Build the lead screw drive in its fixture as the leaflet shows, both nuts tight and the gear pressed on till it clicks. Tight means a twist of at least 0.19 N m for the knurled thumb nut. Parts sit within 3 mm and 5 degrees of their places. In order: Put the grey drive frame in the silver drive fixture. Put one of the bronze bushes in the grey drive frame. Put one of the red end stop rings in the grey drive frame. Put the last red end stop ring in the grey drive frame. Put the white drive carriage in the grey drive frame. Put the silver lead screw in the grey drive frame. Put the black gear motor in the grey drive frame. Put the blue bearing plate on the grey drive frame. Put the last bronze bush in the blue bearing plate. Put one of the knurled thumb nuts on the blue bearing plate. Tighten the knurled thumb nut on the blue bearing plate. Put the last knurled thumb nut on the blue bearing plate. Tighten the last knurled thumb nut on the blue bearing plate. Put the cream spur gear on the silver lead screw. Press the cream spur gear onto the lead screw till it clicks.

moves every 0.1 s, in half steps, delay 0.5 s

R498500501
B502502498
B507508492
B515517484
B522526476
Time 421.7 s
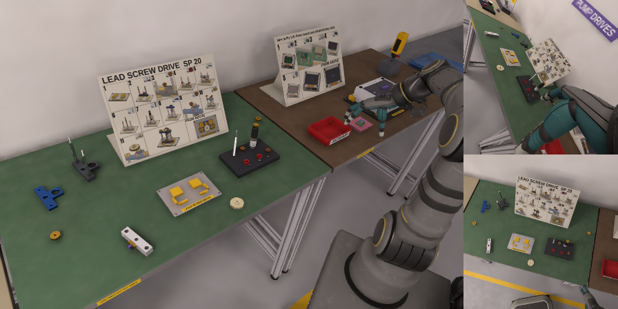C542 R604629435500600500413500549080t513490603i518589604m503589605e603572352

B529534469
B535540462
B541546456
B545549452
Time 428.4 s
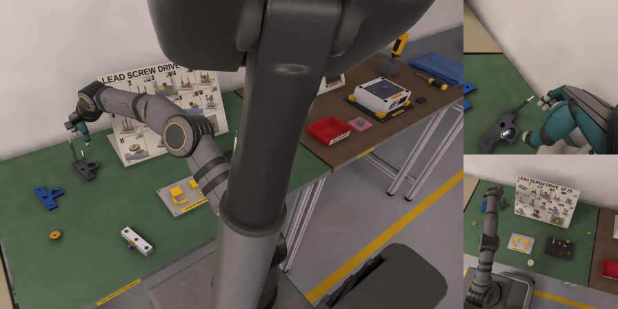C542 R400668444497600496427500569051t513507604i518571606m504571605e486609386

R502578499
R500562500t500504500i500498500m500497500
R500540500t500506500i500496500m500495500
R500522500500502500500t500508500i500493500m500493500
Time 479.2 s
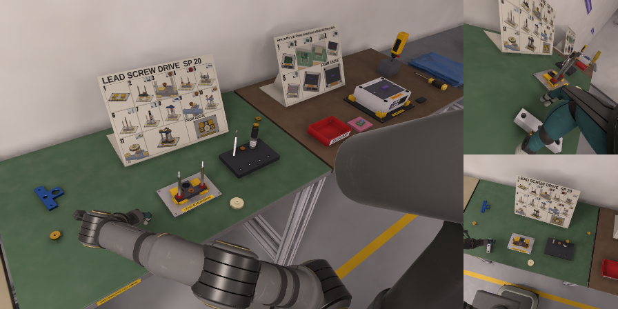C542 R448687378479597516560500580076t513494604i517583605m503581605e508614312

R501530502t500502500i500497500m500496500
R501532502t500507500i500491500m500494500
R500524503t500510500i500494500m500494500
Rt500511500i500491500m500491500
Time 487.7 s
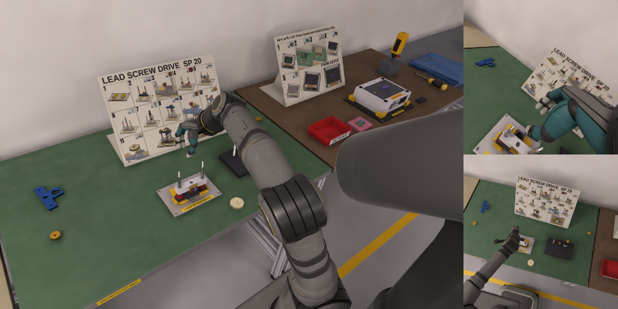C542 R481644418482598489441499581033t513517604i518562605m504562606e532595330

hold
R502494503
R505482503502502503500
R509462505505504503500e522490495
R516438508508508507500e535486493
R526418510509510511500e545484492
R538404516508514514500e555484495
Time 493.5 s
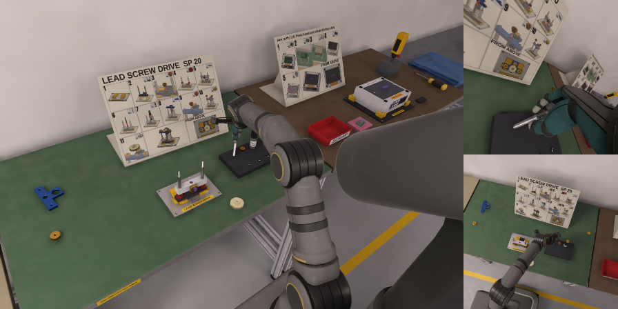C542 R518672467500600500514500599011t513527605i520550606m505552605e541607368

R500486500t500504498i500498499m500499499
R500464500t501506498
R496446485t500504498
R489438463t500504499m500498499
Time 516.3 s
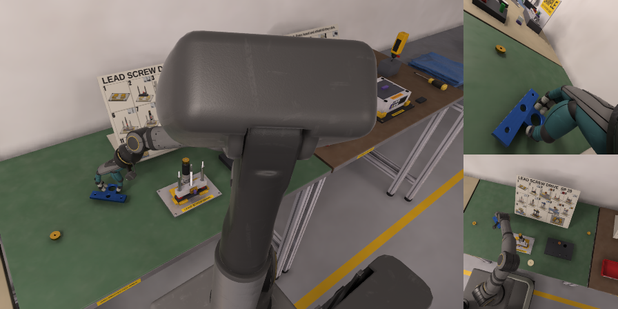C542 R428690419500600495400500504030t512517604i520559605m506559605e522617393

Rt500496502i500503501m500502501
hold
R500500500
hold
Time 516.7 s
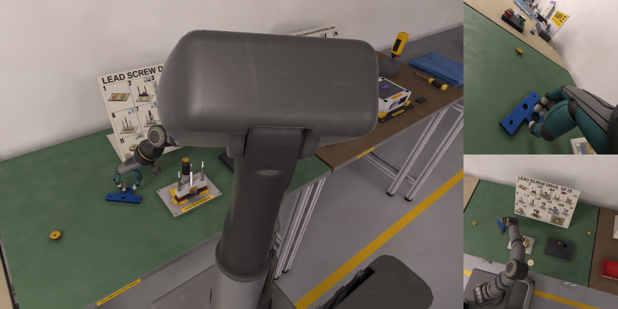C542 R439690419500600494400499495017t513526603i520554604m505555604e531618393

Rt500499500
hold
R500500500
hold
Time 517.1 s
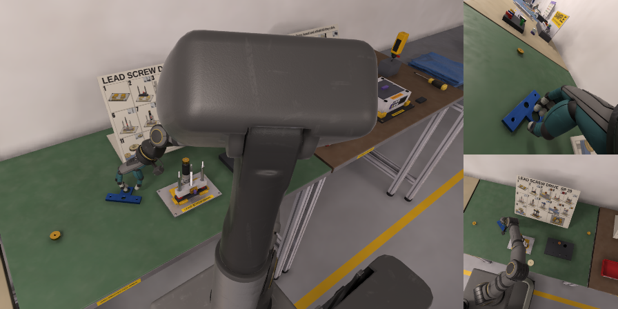C542 R439690419500600493400500495023t513522605i520557605m505557605e531618393

hold
R500482500
R500464500
R498464501
R498476501
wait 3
B499500500
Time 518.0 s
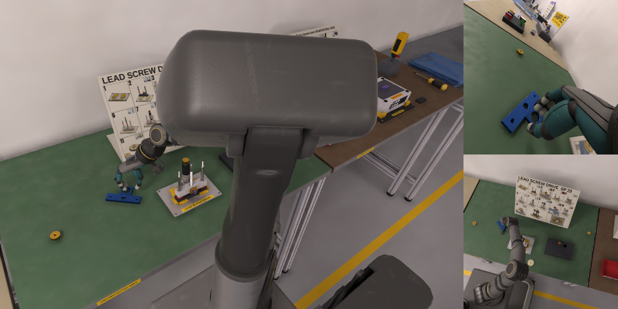C542 R439687419500600493400500495023t513521604i520557605m505557605e532617392

B491500500
B476500500
B460500500
B450500500
B446500499
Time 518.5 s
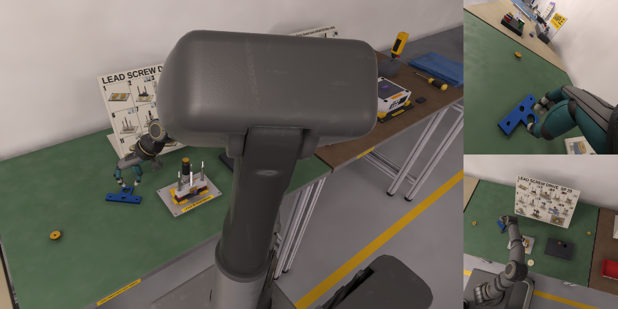C542 R439685419500600493400500495023t513521604i520557605m505557605e531616392

B449500499
B458500500
B473500500
R498502504
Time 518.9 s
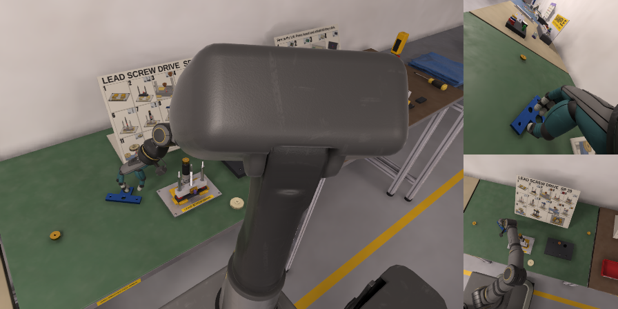C542 R445685411500600493400500495023t513521604i520557605m505557605e540616381

hold
hold
hold
hold
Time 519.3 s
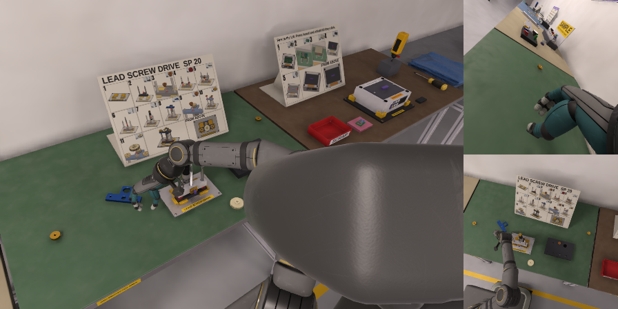C542 R457685395500600494400499496023t513521604i520557605m505557605e550616367

hold
R482496519500524500500
R465494536502550499500
R451492547504576499500
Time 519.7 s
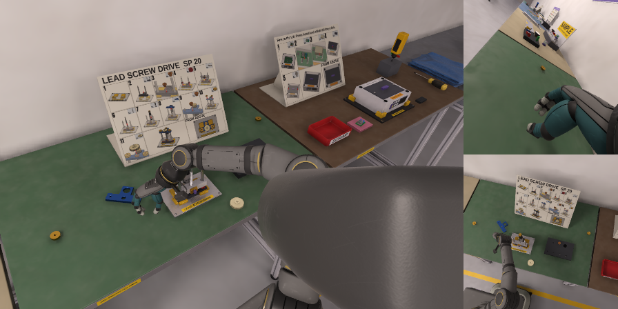C542 R458685394500600493400500496023t513521604i520557605m505557605e550616367

R447490550504590499500t500497500i500503500m500503500
R452486549506596501500t500492500i500509500m500509500
R453482547506598501500t500486500i500514500m500513500
R455480546507598499500t500483500i500516500m500516500
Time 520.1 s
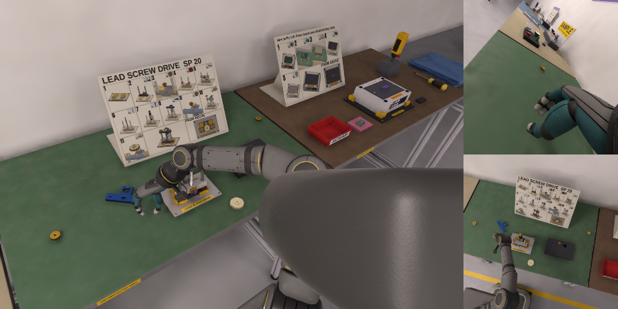C542 R457685396500600493400500501023t513521604i520557605m505557605e548615366

R454480545507600499500t500484500i500515500m500515500
R454482545507600499500t500489500
R452488546509600498500
R452504549508600497500m500502500e392560486
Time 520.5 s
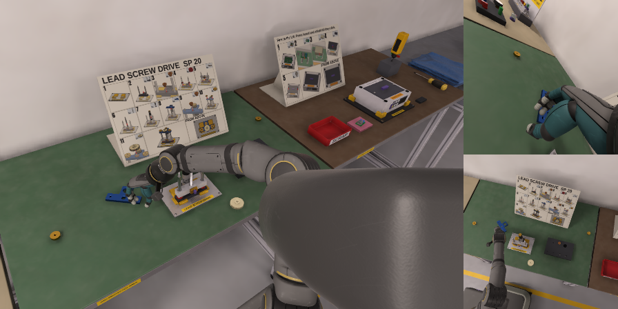C542 R449684403499600495412501547033t513517605i520563605m505563605e532605355

R453522547508596497500
R466538535506578498500
R479546519506556498500
R491536507503532498500
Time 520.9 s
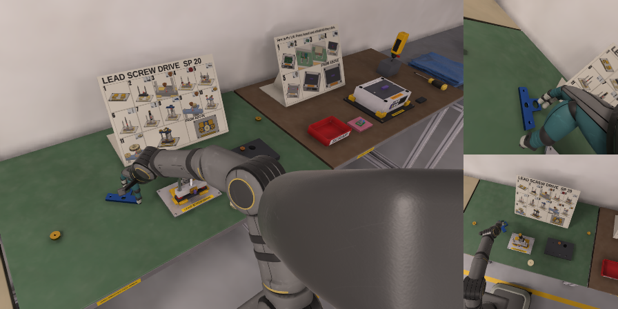C542 R442682410498600497449501586068t512499605i520580606m505579605e514605346

R497522502
hold
hold
hold
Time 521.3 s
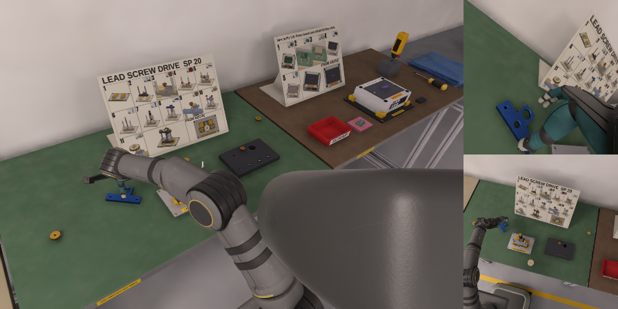C542 R435686417499600501495499600070t512498605i520580606m505580605e499617347

hold
hold
hold
R503498500
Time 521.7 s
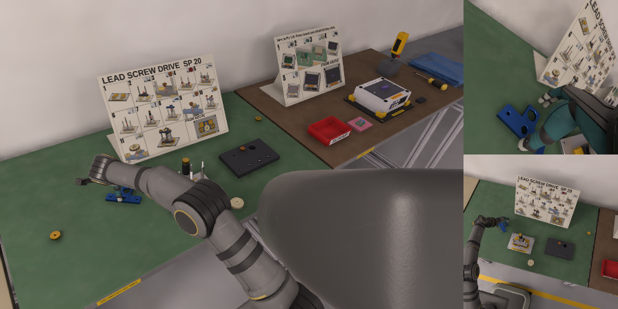C542 R434690417500600502505498600070t512498605i520580606m505580605e497620347

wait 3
R501506502
R501512502
R501524502501500502500
R501532502t500502500i500498500m500497500
R501528502t500504500i500496500m500495500
R501518502t500506500i500493500m500492500
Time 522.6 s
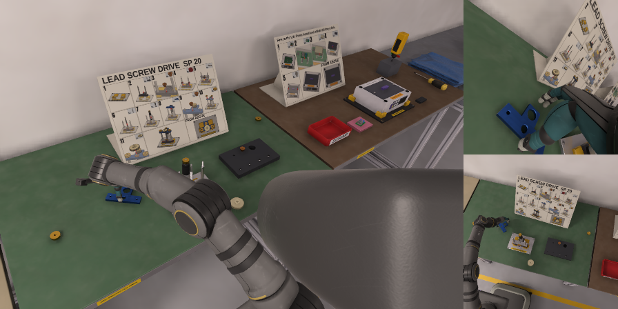C542 R434690417500600502505498600070t512498605i520580606m505580605e497620347

R501510502t500510500i500495500m500495500
Rt500504500i500496500m500495500
Rt500499500i500496500m500499500
Rt500502500i500499500
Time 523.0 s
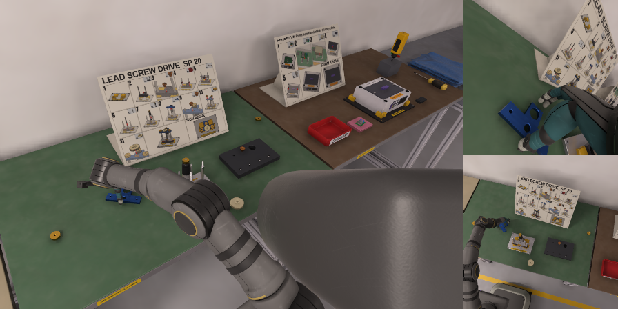C542 R434693418500600502505498600067t513499605i520579606m505579605e496621347

Rt500507500i500499500m500498500
Rt500511500i500497500m500495500
hold
Rt501511500i500496500
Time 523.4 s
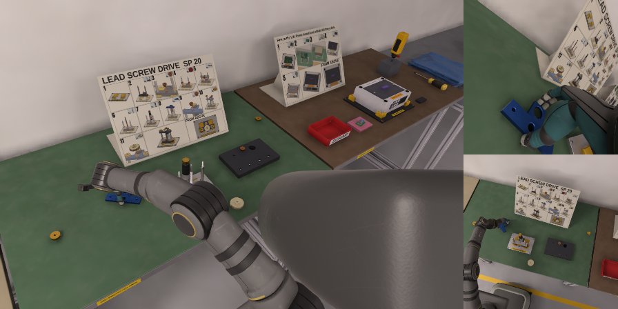C542 R434695418499600502505498600057t513503605i520573605m505573605e496621347

R504486502500498500500i500496500m500495499
R505452503500494500500
R517412505500484500500t500511500
R535376505500474500500
R563364509500462500500
R586366511500454500500
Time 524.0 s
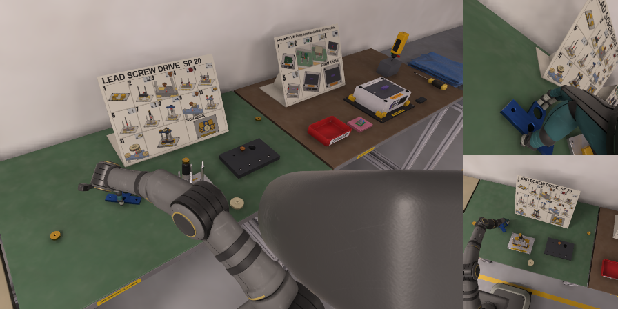C542 R434695418500600502505498600055t513504605i520572605m505572605e496621347

R606378515500448500500
R623392517500446500500
R636408520499446498500
R644426521500446497500
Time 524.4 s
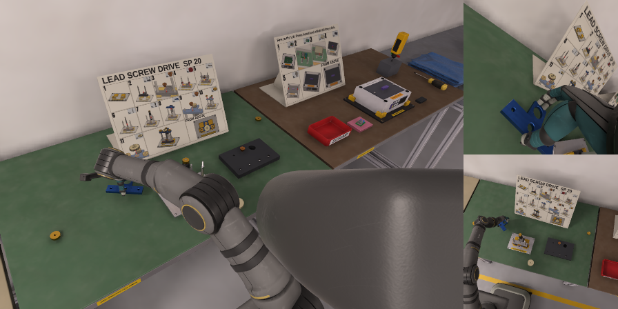C542 R439679418499600502493498600055t513504605i520572605m506572605e504611345

R641448520502452499500
R630474519500462500500
R604500515500472500500
R567522510
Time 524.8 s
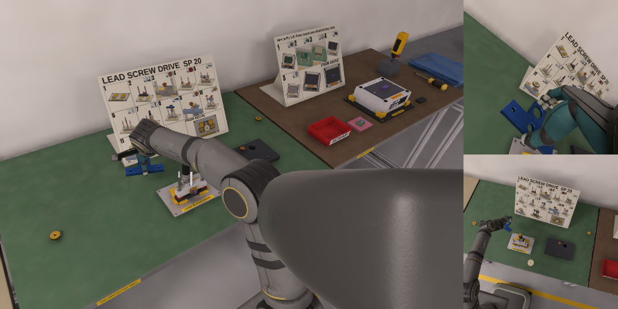C542 R457661421499600501465498594055t513504605i520572605m506572605e522598341

R536530507499490498500
hold
hold
hold
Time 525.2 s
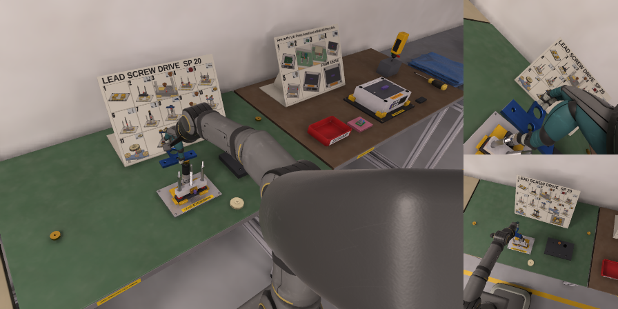C542 R478655423499600502444498583055t513504605i520572605m506572605e535594336

hold
hold
R500502503498500501500
hold
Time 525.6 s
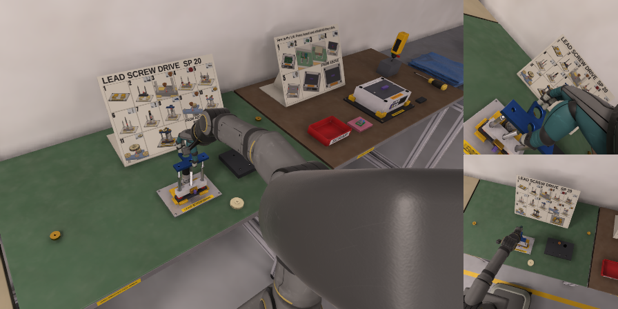C542 R482659424499600502441498580055t513504605i520572605m506572605e536594337

R500506503498500504500
R498510501
R498518501
R500522500
R500526500
R501526502
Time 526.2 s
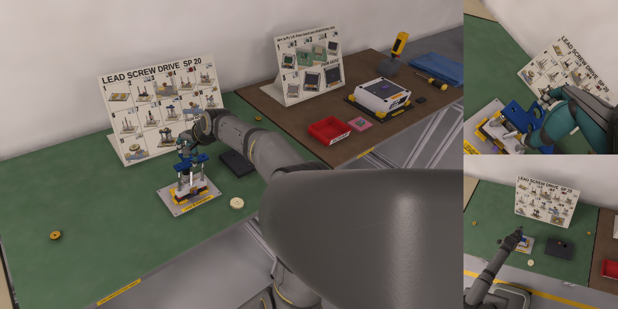C542 R482659424499600501441499580055t513504605i520572605m506572605e536594338

R501526502
R501526502
R500518500
hold
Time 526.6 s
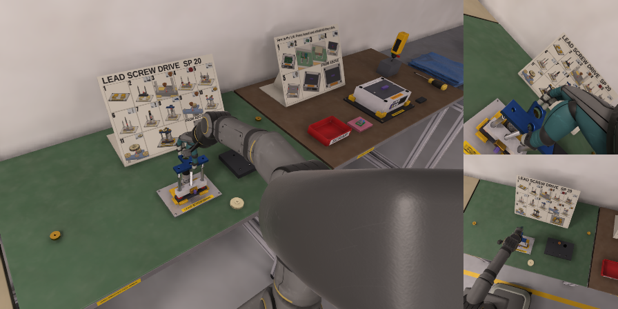C542 R482662424498600501441498580055t513504605i520572605m506572605e536594338

hold
hold
hold
hold
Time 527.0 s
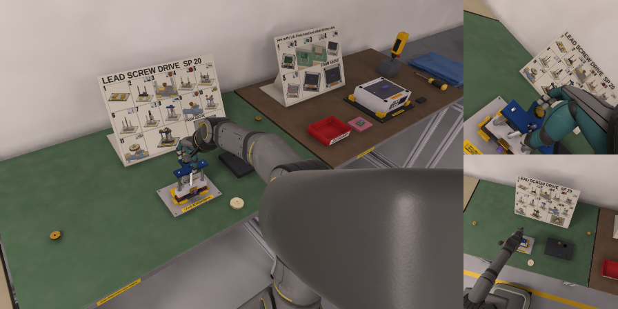C542 R482666424498600500441498580055t513504605i520572605m506572605e536595340

hold
R498502501
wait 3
R500500500t501505500i500498500m500497500
R501494502t501500500i500500501m500500501
R501474502t500499500i500501500m500501500
R505450506500502500500t500498500i500502500m500502500
R523440525500508500500t500498500m500502499
R544446549499516498500t500495500i500506500m500506500
R573466582499528498500t500496500
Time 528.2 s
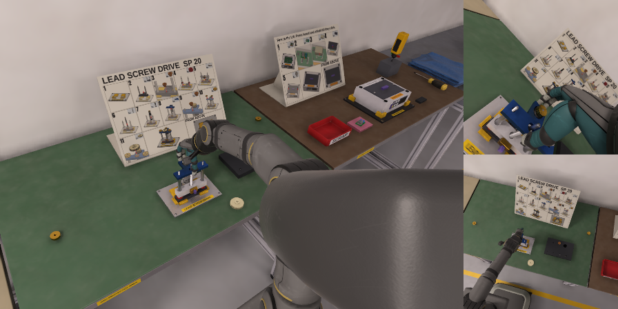C542 R482667424498600501441498580056t512504605i520573605m506573605e536595340

R595486606499538498500t500504500i500498500m500496500
R606506620500548500500t500511500i500490500m500488500
R610522625502554499500t500512500m500488500
R610536625500558497500t500511500i500490500m500488500
